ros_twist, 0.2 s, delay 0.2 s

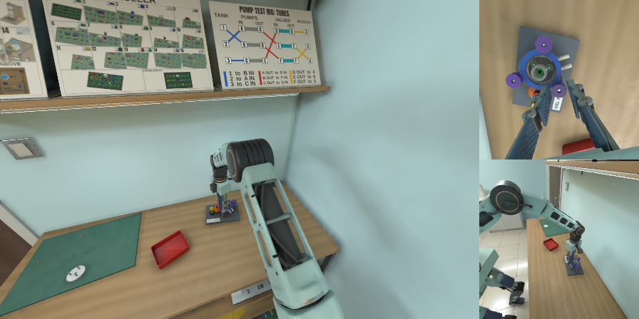R 609 187 885, 0 0 -100, -83 -55 0, 31. Base. Camera 10 130 1535, 85 -5 -52, -6 -100 0

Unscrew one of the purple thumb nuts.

twist: {linear: {x: 0.000, y: -0.002, z: 0.001}, angular: {x: 0.00, y: -0.04, z: -2.04}}
gripper: {position: 0.031}
cmd_vel: {linear: {x: 0.000, y: 0.000}, angular: {z: 0.00}}
